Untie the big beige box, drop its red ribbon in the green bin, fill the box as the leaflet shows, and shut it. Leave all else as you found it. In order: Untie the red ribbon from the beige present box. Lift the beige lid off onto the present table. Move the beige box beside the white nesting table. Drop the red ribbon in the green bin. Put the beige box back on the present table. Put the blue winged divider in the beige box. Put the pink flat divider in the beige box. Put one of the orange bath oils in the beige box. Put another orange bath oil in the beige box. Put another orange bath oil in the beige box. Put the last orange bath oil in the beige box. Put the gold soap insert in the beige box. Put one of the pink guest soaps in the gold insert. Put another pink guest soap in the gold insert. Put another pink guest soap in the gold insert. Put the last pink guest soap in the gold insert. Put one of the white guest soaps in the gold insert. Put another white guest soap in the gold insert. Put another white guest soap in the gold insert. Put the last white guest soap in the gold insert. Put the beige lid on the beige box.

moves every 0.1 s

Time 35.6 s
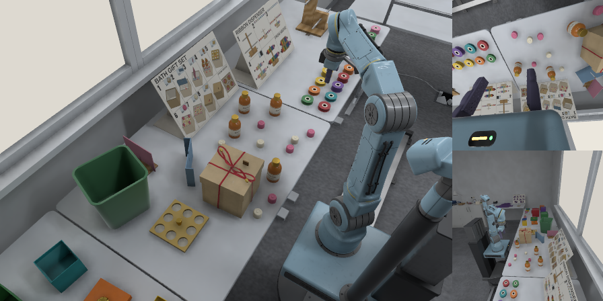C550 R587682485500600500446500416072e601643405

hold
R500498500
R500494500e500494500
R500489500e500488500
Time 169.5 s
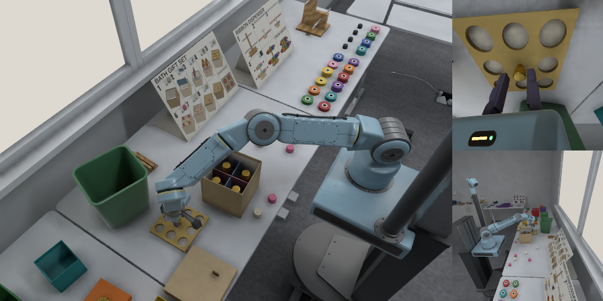C550 R459763392500600500462500408032e525678426

R501508503e498506503
R501505502
hold
hold
hold
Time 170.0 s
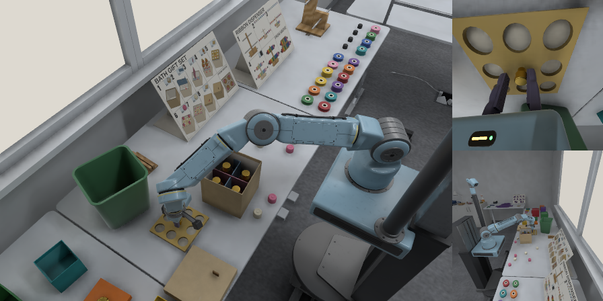C550 R460765393500600500462500408032e525679427

R500500500500500500468
hold
hold
hold
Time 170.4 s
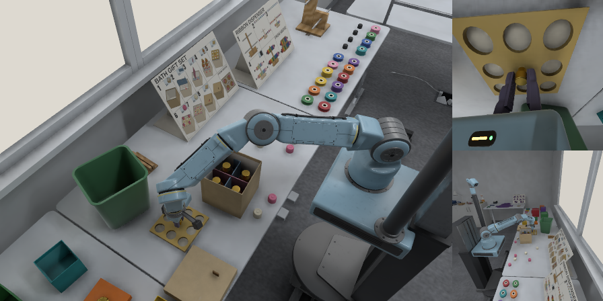C550 R460765393500600500462500408019e525679427

hold
hold
hold
hold
R500493500
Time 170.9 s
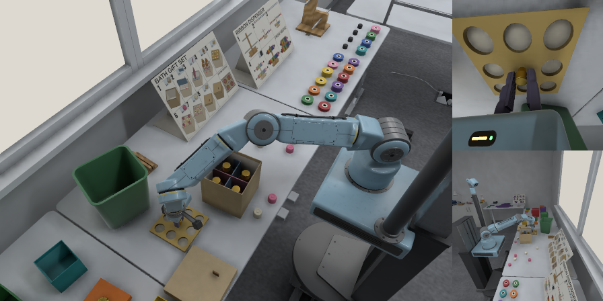C550 R460765393500600500462500408018e525679427

R500483500
R500468500
R500457500
R500450500
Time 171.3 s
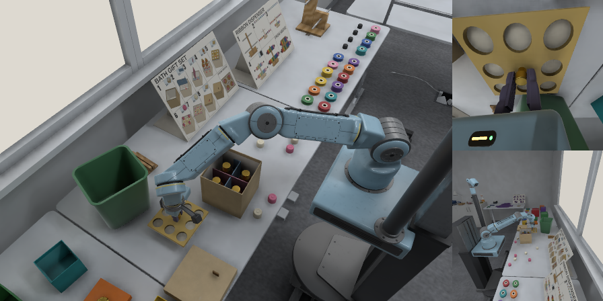C550 R459753393500600500462500408018e527671428

R501449500
R503449502
R507450505e511469507
R516456512e515464517
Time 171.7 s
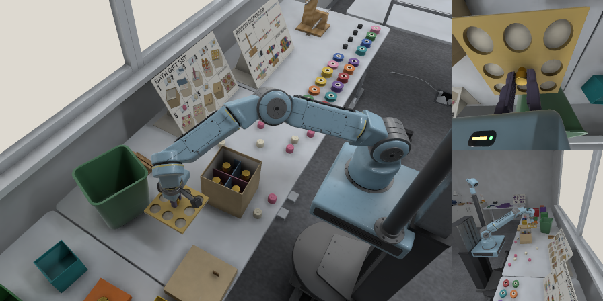C550 R460734393500600500462500408018e531657429

R526465519500499500500e520459525
R534478525500498500500e523460531
R539489529e525463533
R541496531500499499500e526467532
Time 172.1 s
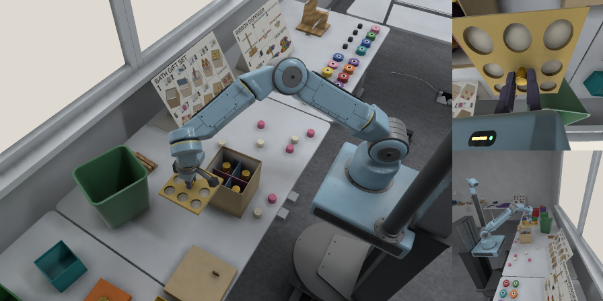C550 R474720404499600500463500407018e541640442

R542498530500498499500e527471529
R542500530e528474527
R541500530501499500500e529475524
R540499529500498500500
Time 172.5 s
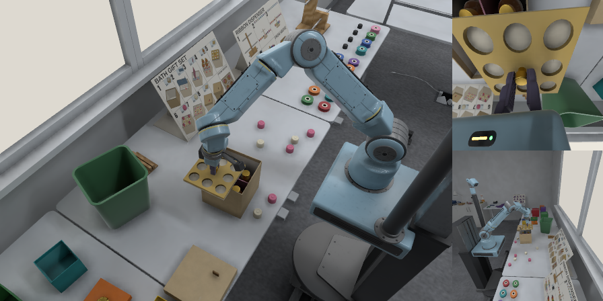C550 R493720417499600500465500406018e554628453

R537500527
R525504519500499499500
R513508510
R504507503
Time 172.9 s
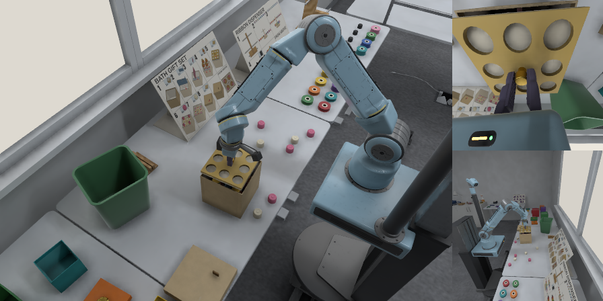C550 R504722425500600500467500406018e561622459

hold
R500500500
hold
hold
R500503500
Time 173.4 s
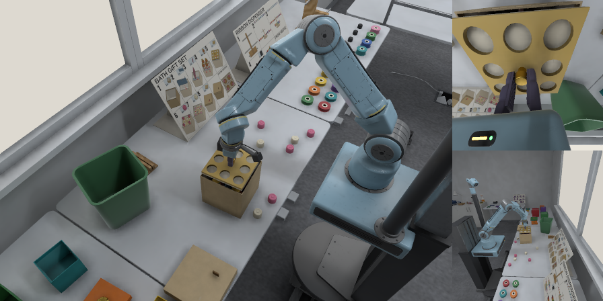C550 R505722426500600500467500406018e561623459

R500507500
R500509500
R500509500500501500500
R500508500
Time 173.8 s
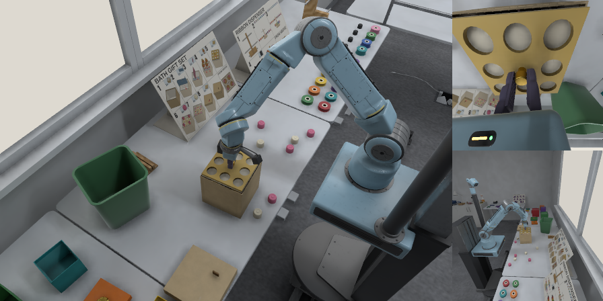C550 R505726426500600500466500406018e560624459

R500507500
hold
hold
R500500500
hold
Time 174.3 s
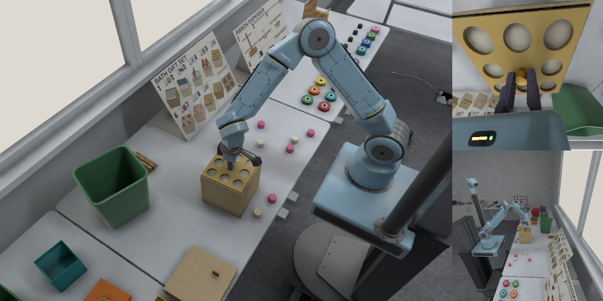C550 R505728426500600500466500406018e559625459

R500501500
R500506500
R500512500
R500517500
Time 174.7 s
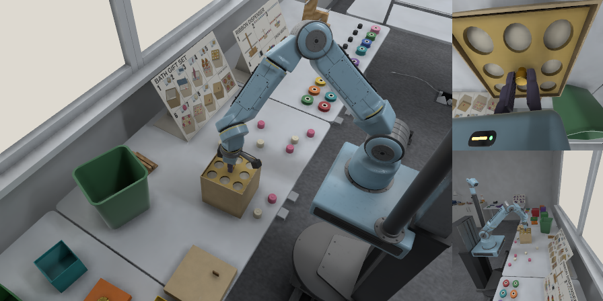C550 R505732426500600500466500406018e557626459

R500517500
R500513500
R500508500
R500504500
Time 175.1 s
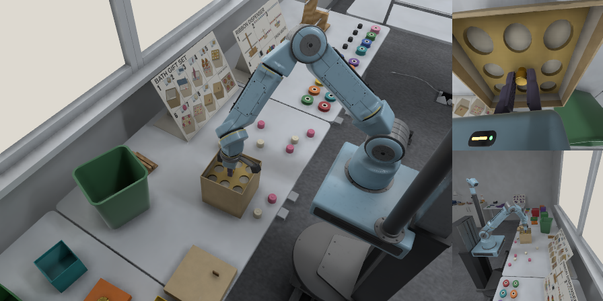C550 R505736426500600500466500406018e554629459

R500501500e499503504
Re499502503
hold
R500501500500500500512
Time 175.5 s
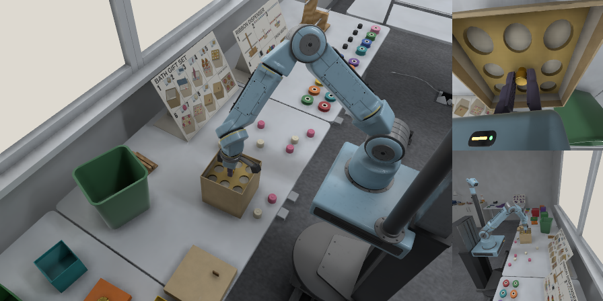C550 R505736426500600500466500406018e554630460

hold
hold
hold
R500499500
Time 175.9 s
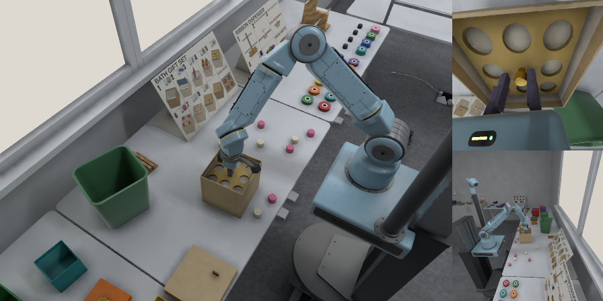C550 R505737426500600500466500406031e554630460

R499494498
R499486497
R503474497
R508467498500499500515
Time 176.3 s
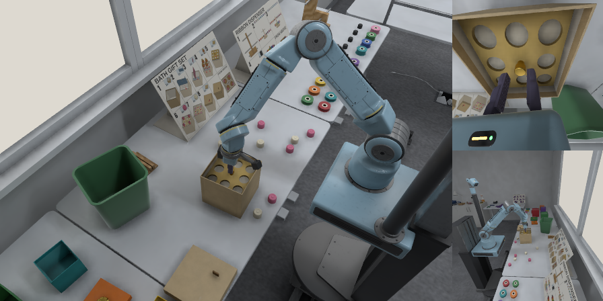C550 R505729425500600500466500406031e557626459

R522476495500494500500
R535490492500488500500
R544500490500486500500e520484499
R548504490500486500500e519486498
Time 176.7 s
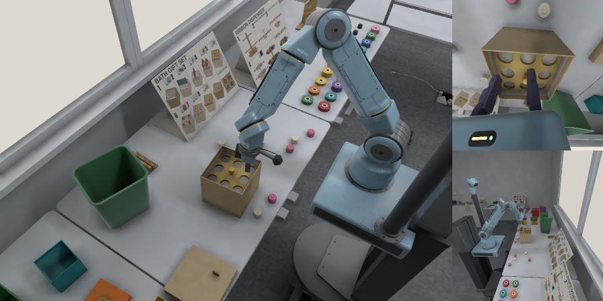C550 R521725421500600500483500402046e567618458

R548507490500486500500e516487495
R545510490500485499500e511490492
R539517491500484499500e502496491
R532526492500484500500e491503489
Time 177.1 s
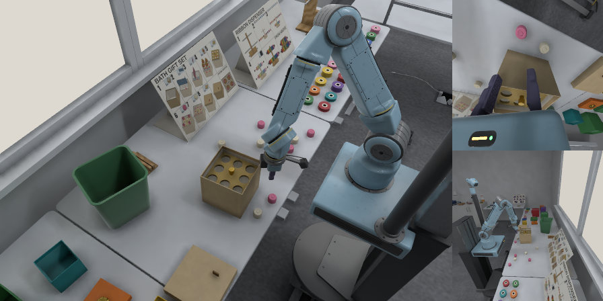C550 R540731417500600500506500400046e571613455

R522534495500486500500e479511487
R513539497501488500500e470518484
R506542498501489500500
R502541499500490500500
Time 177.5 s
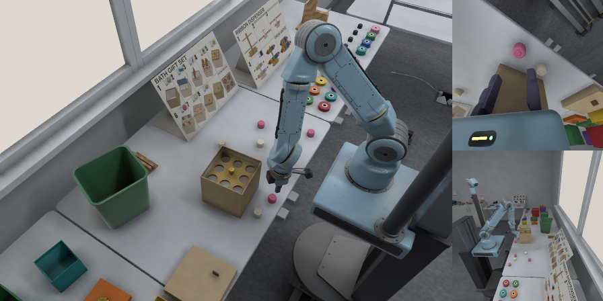C550 R545748416500600500524500403046e559621448

R501531500500492500500
R500519500500495500500
R500509500
hold
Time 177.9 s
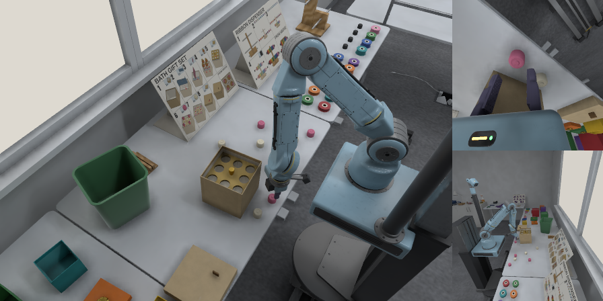C550 R545755416500600500530500405046e551628445

hold
hold
hold
R500505500
R500511500
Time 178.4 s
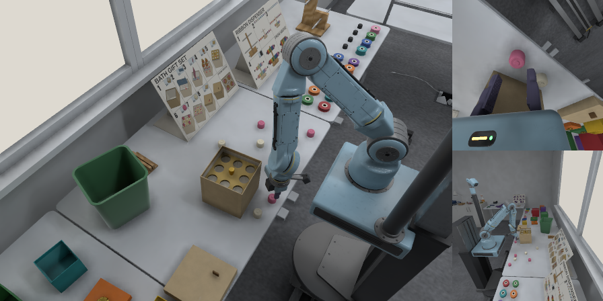C550 R545755416500600500530500405046e551629445

R500518500
R500521501
R500518501
R499513502
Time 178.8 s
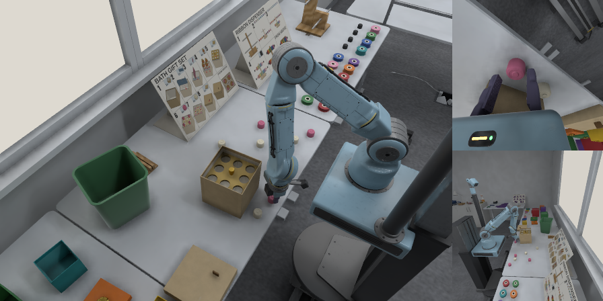C550 R545764416500600500530500405046e544637446

R500508502
R499505503
hold
hold
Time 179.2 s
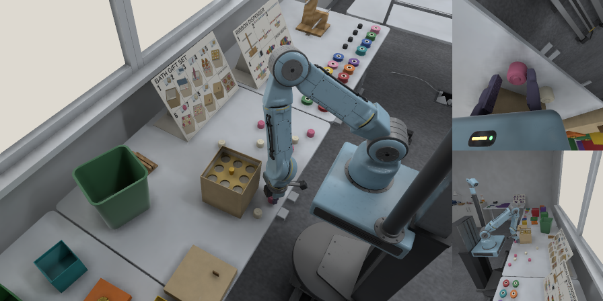C550 R545767417500600500530500405046e543639448

R500500500500500500460
R500500501500500500460
R500500501500500500460
R500500500500500500466
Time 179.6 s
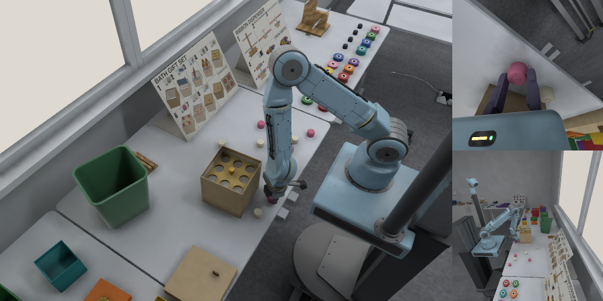C550 R545767417500600500530500405031e543639448

hold
hold
hold
hold
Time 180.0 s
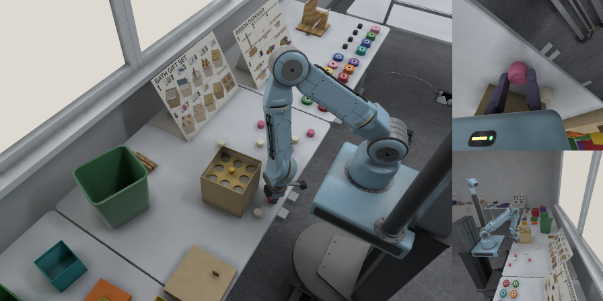C550 R545767417500600500530500405030e543639448

R500492500
R500481500
R501468500
R501459500e533464506
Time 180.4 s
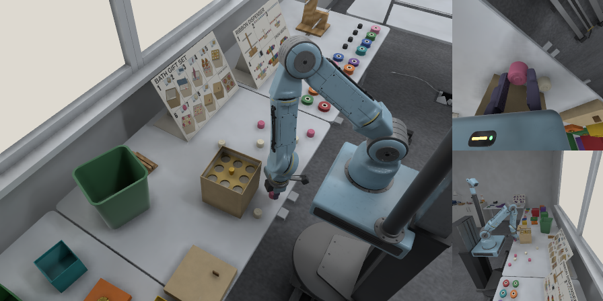C550 R545759417500600500530500405030e549631445

R500452500e539465519
R500450501e542467521
R499448501e544469520
R497447503e546472519
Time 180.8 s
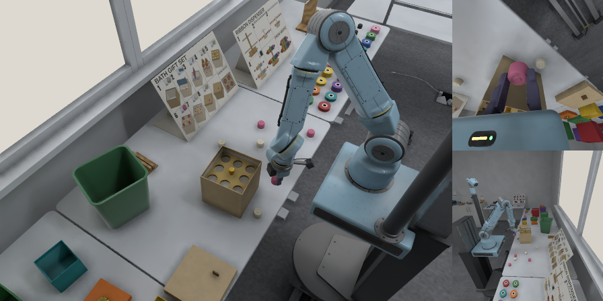C550 R544737417500600500530500405030e567616453

R495460505500495500500e534483517
R494477506500488500500e518494515
R492489506500483499500
R493494506500482499500
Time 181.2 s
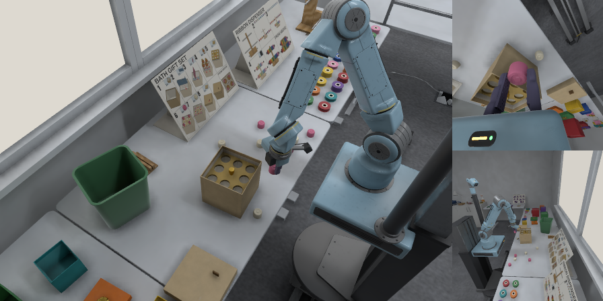C550 R542724420500600500547500412030e577611459

R494496505500482500500
R494497505500481500500
R493498506500481500500
R493499507500482500500
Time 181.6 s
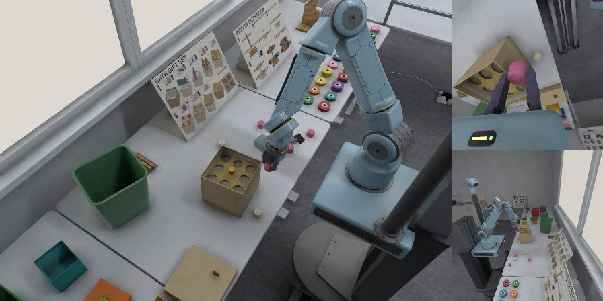C550 R539723422500600500570500429030e577613464

R493500506500482500500
R493500506500481500500
R492500507500481500500
R492501507500481500500e497508512
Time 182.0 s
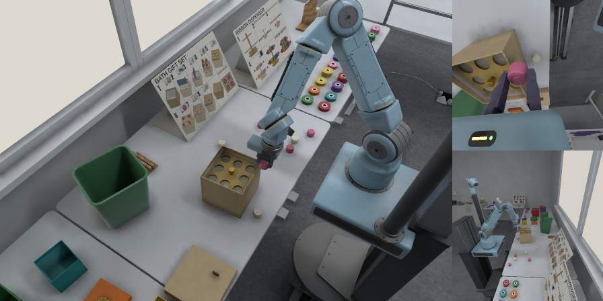C550 R536723425500600500587500452030e576616468

R492502507500482501500e496509512
R492502507501482501500e497508511
R492501507501481500500e497508510
R492501507500481500500e497507509
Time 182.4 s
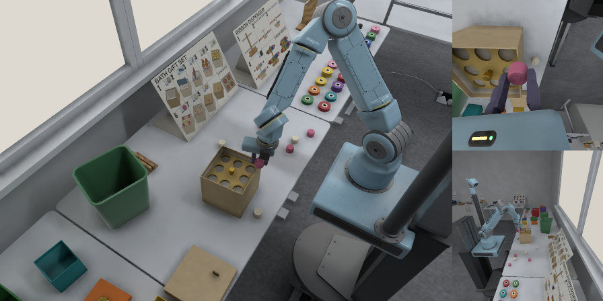C550 R532724428500600500597500475030e575619473

R492502507500482500500
R492502507500482500500
R492502507500481500500
R493501507500481500500
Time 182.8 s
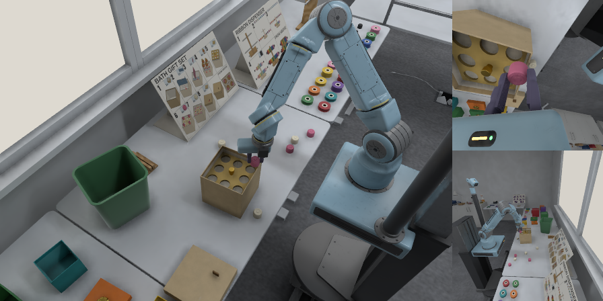C550 R529725431500600500600500503030e573622477

R494501506500482500500
R494501505500483500500
R495505504500487500500
R496510503500494500500
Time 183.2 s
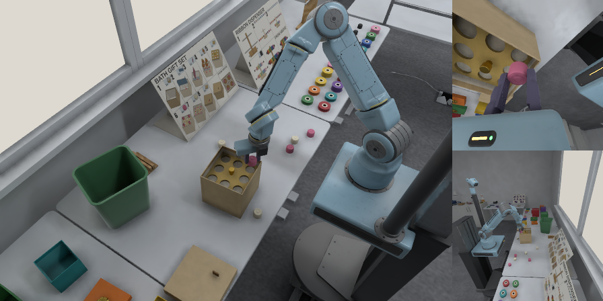C550 R526726433500600500596500528030e572625479

R498509502
R499504501
hold
R500500500
hold
